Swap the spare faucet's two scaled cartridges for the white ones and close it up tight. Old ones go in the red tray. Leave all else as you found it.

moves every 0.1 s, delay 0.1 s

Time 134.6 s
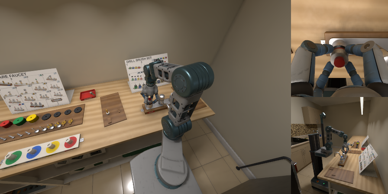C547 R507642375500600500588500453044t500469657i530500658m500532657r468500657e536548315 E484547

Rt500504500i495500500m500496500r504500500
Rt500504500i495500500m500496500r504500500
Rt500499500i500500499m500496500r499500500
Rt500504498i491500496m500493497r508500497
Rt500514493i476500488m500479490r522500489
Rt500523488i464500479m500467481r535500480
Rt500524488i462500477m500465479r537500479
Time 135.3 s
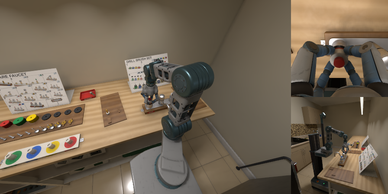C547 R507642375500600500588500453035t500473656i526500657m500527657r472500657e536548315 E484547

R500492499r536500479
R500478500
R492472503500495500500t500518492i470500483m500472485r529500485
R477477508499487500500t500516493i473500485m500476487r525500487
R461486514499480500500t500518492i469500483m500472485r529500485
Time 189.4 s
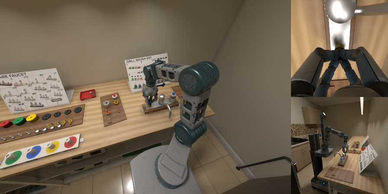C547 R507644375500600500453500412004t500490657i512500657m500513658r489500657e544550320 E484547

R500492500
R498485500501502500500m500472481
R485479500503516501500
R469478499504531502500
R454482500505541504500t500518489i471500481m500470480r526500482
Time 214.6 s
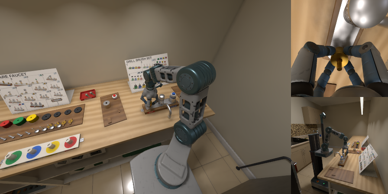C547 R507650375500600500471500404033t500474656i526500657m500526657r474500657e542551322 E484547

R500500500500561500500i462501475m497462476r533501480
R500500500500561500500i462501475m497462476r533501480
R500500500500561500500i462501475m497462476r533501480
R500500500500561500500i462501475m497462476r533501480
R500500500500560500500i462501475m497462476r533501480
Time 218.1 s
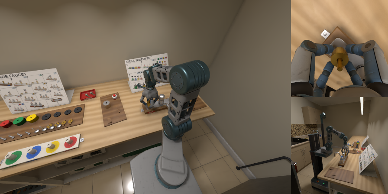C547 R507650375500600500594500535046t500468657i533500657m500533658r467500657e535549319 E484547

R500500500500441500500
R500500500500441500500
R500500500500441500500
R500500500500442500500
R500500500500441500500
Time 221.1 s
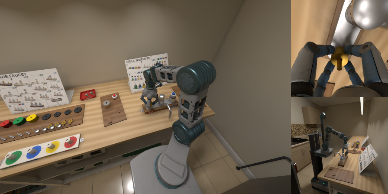C547 R507649375500600500481500402037t500472658i528500658m500528658r472500658e542551321 E484547

R500500500500557500500t500527485i462500476m500462476r537500477
R500500500500559500500i464500478
R500499500500559500500r535500478
R500499500500559500500
R500499500500559500500
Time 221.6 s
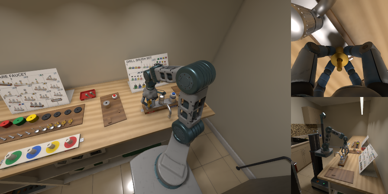C547 R507650375500600500406500466033t500474657i526500657m500527657r474500657e542550321 E484547

R500499500500559500500
R500499500500559500500
R500499500500559500500
R500499500500559500500
R500499500500559501500e499500500
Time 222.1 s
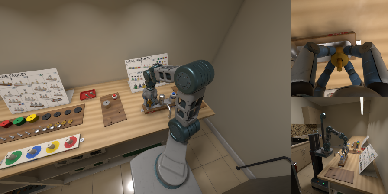C547 R507650375500600500426500567033t500474657i526500657m500527657r474500657e540550321 E484547

R500499500500559501500
R500499500500558500500
R500499500500559500500
R500499500500559500500t500525487
R500499500500559500500
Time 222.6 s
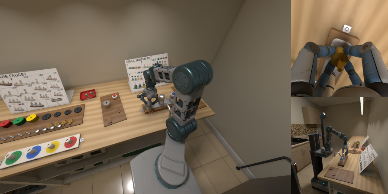C547 R508650375500600500523500597033t500474657i526500657m500527657r474500657e538549320 E484547

R500499500500559500500
R500499500500559501500e497499499
R500499500500558501500
R500499500500558500500
R500499500500559500500
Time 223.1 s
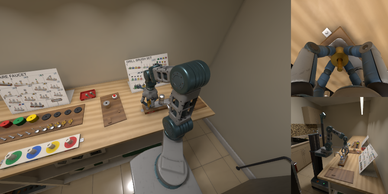C547 R507650375500600500596500527033t500474657i526500657m500527657r474500657e535549319 E484547

R500499500500559500500
R500499500500555500500
R500499500500535500500e498500498
R500499500500513500500
hold
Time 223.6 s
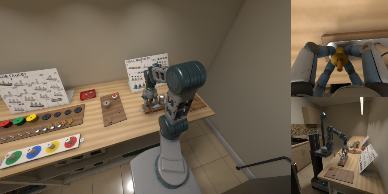C547 R507650375500600500584500445033t500474657i526500657m500527657r474500657e532548318 E484547

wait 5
R500498500
hold
hold
R500498500501499500500t500513494i481500491m500480490r519500491
R500498500500497500500t500499500i501500500m500499500r501500500
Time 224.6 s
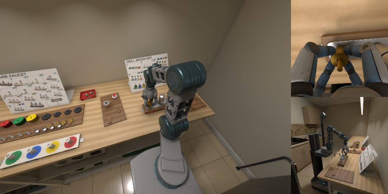C547 R507650375500600500584500445033t500474657i526500657m500527657r474500657e532548318 E484547

R500498500500496500500t500498500i502500500m500502500r498500500
R500499500500493500500t500496500i504500500m500504500r496500500
R500500500500474500500t500494500i505500500m500505500r494500500
R500500500500454500500t500494500i505500500m500505500r494500500
R501500500500444500500t500497500m500503500r497500500
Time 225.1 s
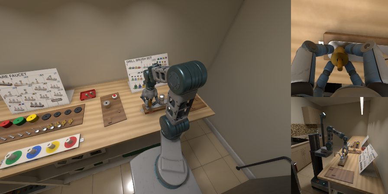C547 R507650375500600500596500471044t500468657i532500657m500532658r468500657e532548318 E484547

R501500499500442500500t500499500r499500500
R500500500500441500500
R500500500500441500500
R500500500500441500500
R500500500500441500500
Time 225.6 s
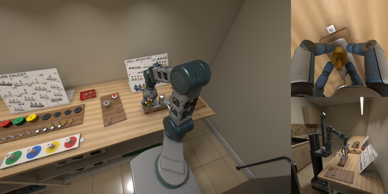C547 R507650375500600500572500569048t500466657i534500657m500534658r466500657e536549319 E484547

R500500500500441500500
R500500500500441500500
R500500500500442500500
R500500500500442500500
R500500500500441499500
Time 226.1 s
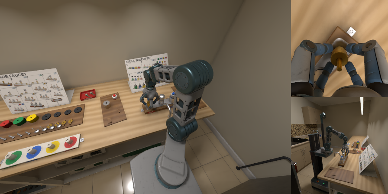C547 R507650375500600500473500596048t500466657i534500657m500534658r466500657e538549320 E484547

R500500500500441499500e506503503
R500500500500442500500
R501500500500442500500
R500500500500441500500
R499500500500441500500
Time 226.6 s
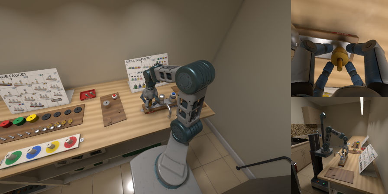C547 R507650375500600500403500523048t500466657i534500657m500534658r466500657e541550321 E484547

R500500500500441500500
R500500500500441500500
R500500500501442500500
R500500500501442500500
R500499499500441500500
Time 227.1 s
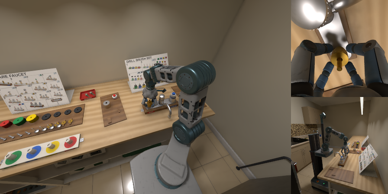C547 R507650375500600500434500425048t500466657i534500657m500534658r466500657e542551322 E484547

R500500500500445499500
R500500500500465500500
R500500500500487500500
hold
hold
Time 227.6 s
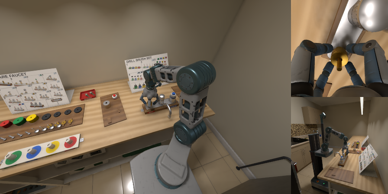C547 R507650375500600500492500400048t500466657i534500657m500534658r466500657e542551322 E484547

hold
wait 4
R500501500500501500500t500504500i495500500m500494500r504500500
R500501500500503500500
R500500500500504500500t500504500r504500500
R500499500500504500500t500504500i495500500m500494500r504500500
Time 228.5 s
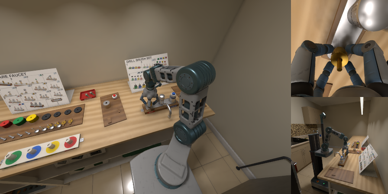C547 R507650375500600500489500401042t500469657i531500657m500530658r469500657e542551322 E484547

R500500500500503500500t500504500i495500500m500499499r504500500
R500500500500507500500t500499500i499500500r504500500
R500500500500526500500t500505498i492500497m500490496r507500497
R500500500500546500500t500514493i478500489m500475489r521500490
R500500500500556500500t500523488i466500480m500464480r533500480
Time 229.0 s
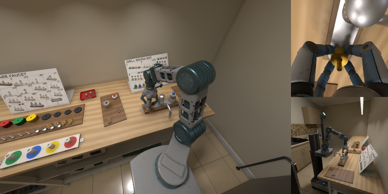C547 R507650375500600500470500405038t500471657i528500658m500528657r472500658e542551322 E484547

R500500500500558500500t500524487i464500478m500463478r536500478
R500499500500559500500
R500499500500559500500t500523488e501500500
R500499500500558500500
R501499500500558500500
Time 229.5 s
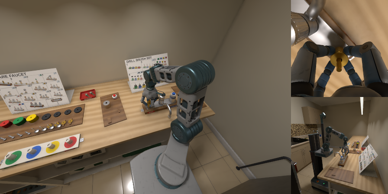C547 R507650375500600500402500478033t500473656i526500656m500525657r474500656e541550321 E484547

R501499500500559500500
R501499500500559500500
R501499500500558500500
R500499500499558500500
R500499500499558500500
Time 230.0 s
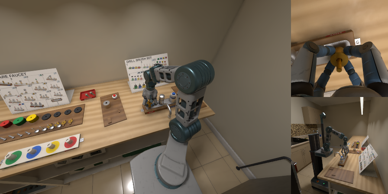C547 R507650375500600501433499575033t500473656i526500656m500525657r474500656e540550321 E484547

R500499499500558500500
R500499499500559500500
R500499499500559500500e498500499
R500499499499558500500
R500499499500558500500
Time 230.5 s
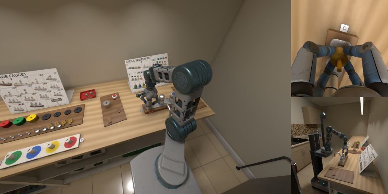C547 R507650375500600501534499594033t500473656i526500656m500525657r474500656e538549320 E484547

R500499499500558500500
R500499500500558501500
R500499500500558501500
R500499500500559500500
R500499500500559500500
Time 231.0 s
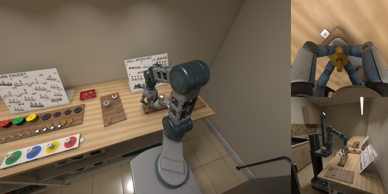C547 R507650375500600500599500517033t500473656i526500656m500525657r474500656e534549319 E484547

R500499500500554500500e495499498
R500499500500534500500
R500499500500513500500
Rt500521490i468500481m500467481r532500481
Rt500516493i475500487m500474487r525500487
